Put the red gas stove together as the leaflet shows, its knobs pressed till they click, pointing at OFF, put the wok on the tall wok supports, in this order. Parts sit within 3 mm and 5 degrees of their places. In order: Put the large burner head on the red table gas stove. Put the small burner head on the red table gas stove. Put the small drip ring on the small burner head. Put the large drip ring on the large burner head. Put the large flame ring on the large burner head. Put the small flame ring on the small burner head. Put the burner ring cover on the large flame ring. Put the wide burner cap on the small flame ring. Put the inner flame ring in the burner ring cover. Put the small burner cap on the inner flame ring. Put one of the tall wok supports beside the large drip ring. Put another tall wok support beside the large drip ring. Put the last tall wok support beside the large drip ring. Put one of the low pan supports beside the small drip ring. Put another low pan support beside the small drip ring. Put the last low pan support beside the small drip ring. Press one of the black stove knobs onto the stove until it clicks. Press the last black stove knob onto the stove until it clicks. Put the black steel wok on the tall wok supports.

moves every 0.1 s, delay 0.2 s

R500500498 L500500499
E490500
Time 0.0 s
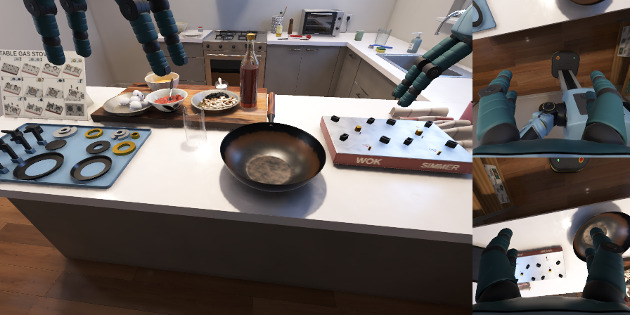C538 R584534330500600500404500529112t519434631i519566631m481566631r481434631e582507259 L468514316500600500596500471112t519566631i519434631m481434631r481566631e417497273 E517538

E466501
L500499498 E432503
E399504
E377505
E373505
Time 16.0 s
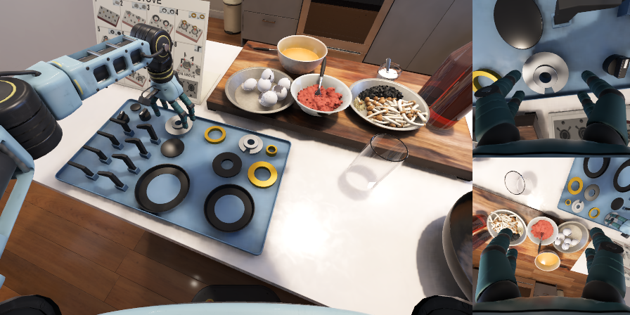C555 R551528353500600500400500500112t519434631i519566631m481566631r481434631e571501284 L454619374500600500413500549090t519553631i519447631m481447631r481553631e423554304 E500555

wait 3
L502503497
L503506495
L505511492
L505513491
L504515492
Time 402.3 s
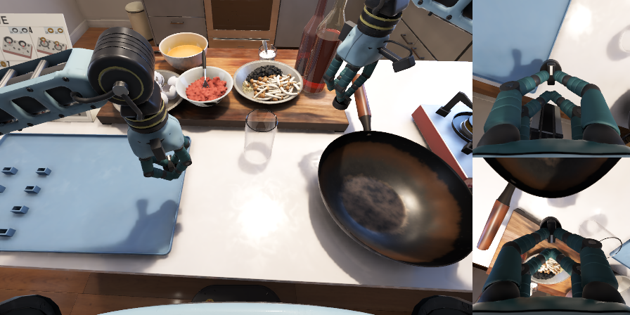C555 R559579353496600505416499446005t519490629i519511631m481504631r481495630e603536288 L468593310500600500594500534005t519510630i519489630m481495630r481504630e395552289 E500555

B496487490
B499494496
B501494495
B504486490
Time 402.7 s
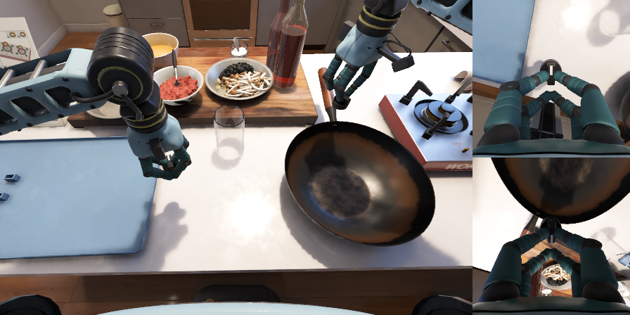C555 R559579353496600505416500446005t519490629i519511631m481504631r481495630e603536288 L468593310500600500594500534005t519510630i519489630m481495630r481504630e394552289 E500555

B506476482
B507467476
B508460470
B510452465
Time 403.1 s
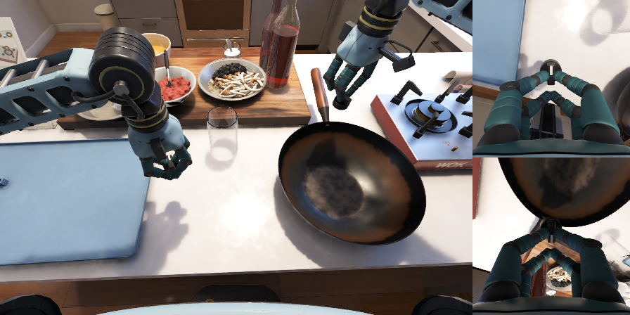C555 R560578353497600505416501446005t519490629i519511631m481504631r481495630e607536288 L469593310501600500594499534005t519510630i519489630m481495630r481504630e399552290 E500555

B511446460
B512441456
B512438453
Rt499526485i500456460 B513434451
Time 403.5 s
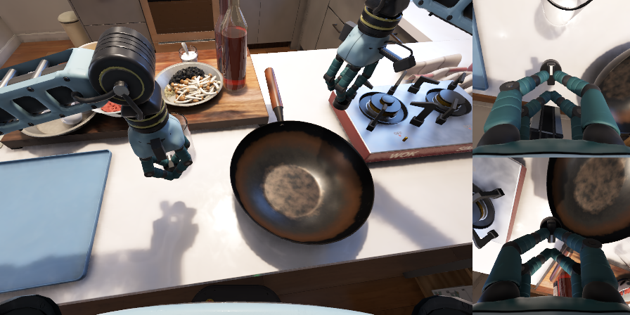C555 R560579353497600505416500446005t519490629i519511631m481504631r481495630e605536287 L468593310500600500594500534005t519510630i519489630m481495630r481504630e397552289 E500555

B513432450
B513432449
B513434450
B512436452
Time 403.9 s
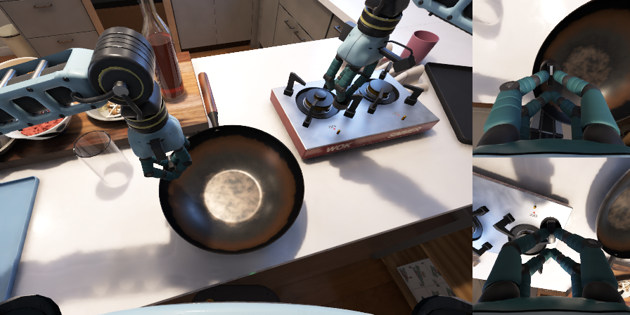C555 R560579353496600505416500446005t518490630i519511631m481504631r481495630e605536287 L468593310500600500594500534005t519510630i519489630m481495630r481504630e396552289 E500555

B512439455
B511444458
B510450463
L498500499 B509457468
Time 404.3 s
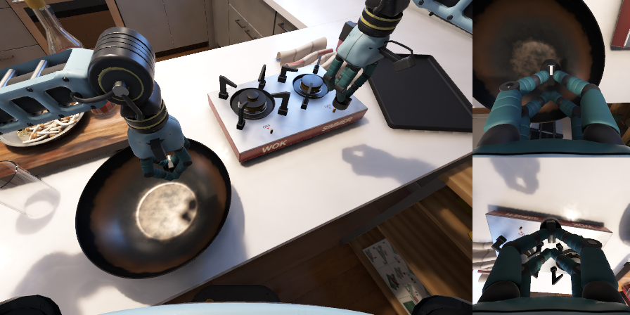C555 R559579352496600505416500446005t518490630i519511631m481504631r481495630e604536287 L468593310500600500594500534005t519510630i519489630m481495630r481504630e396552289 E500555

B508464473
B506472479
B504481486
B502491493
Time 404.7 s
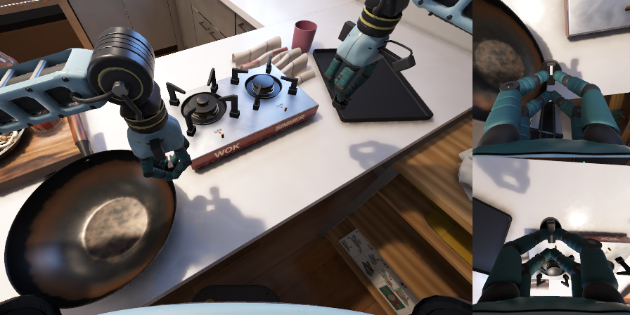C555 R559579353496600505416499446005t518490630i519511631m481504631r481495630e603536287 L468593310500600500594500534005t519510630i519489630m481495630r481504630e395552289 E500555

hold
hold
hold
hold
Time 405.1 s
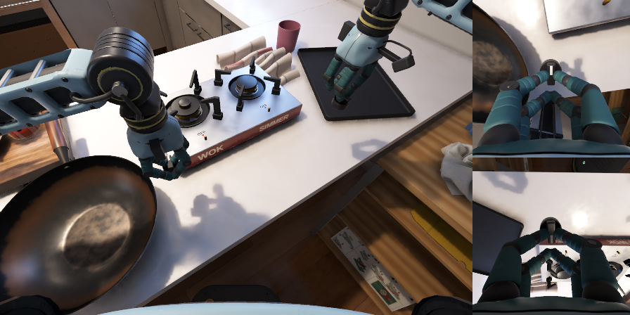C555 R559579353496600505416500446005t518490630i519511631m481504631r481495630e603536287 L468593310500600500594500534005t519510630i519489630m481495630r481504630e395552289 E500555

hold
hold
hold
hold
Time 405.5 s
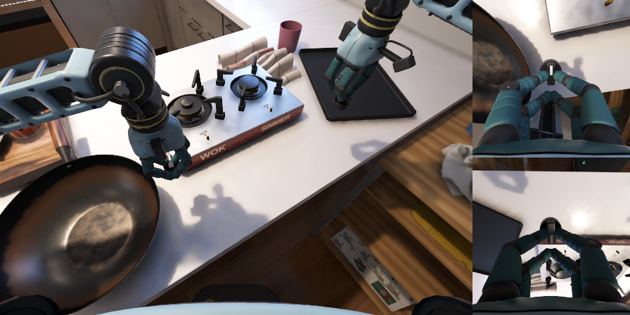C555 R560579353496600505416500446005t518490630i519511631m481504631r481495630e605536287 L468593310500600500594500534005t519510630i519489630m481495630r481504630e396552289 E500555

L503500507
L509500517
L516500530500499500500
L522501539500498501500
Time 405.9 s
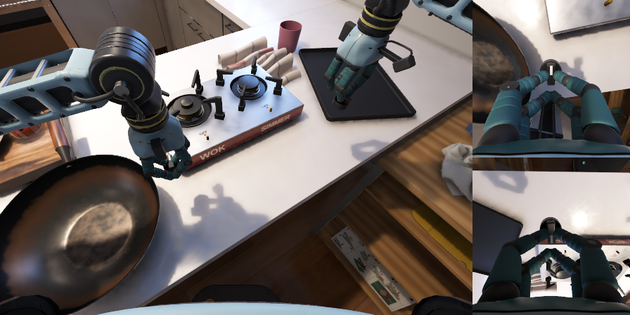C555 R560579353496600505416500446005t518490630i519511631m481504631r481495630e605536287 L469593311500600500594500534005t519510630i519489630m481495630r481504630e397552290 E500555

L526504547500494501500
L528509551500490502500
L526515548500488503500
L522521541500488503500
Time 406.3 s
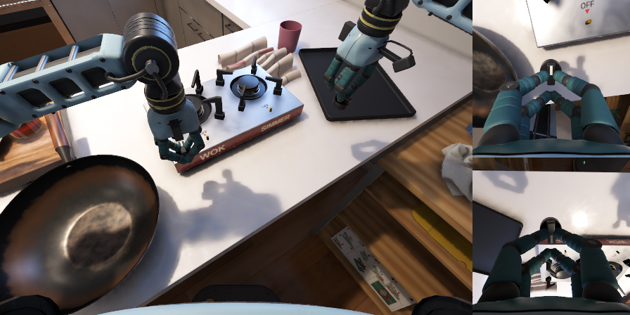C555 R560579353496600505416500446005t518490630i519511631m481504631r481495630e605536287 L474594322499600499593501536005t519510630i519489630m481495630r481504630e404552296 E500555

L515524528500490502500
L509523517501493501500
L504516507
L501508502501498500500
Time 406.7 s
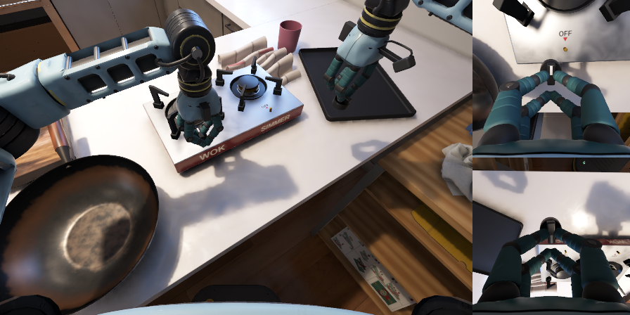C555 R559579353496600505416500446005t518490630i519511631m481504631r481495630e604536287 L482600337496600497587505548005t519510630i519489630m481495630r481504630e418554302 E500555

hold
hold
hold
hold
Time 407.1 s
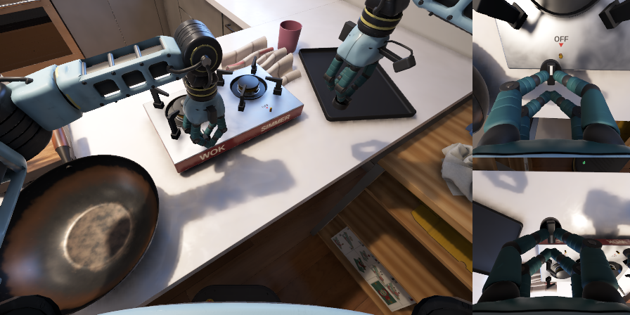C555 R560579353496600505416500446005t518490630i519511631m481504631r481495630e605536287 L483603338496600497586505550005t519510630i519489630m481495630r481504630e419555302 E500555

L499500499i501543460
Li501543460
Li501543460
Li501543460
Li501543460
Rt501526485i499456459 Li501543460
Li501543460
Li501543460
Li501543460
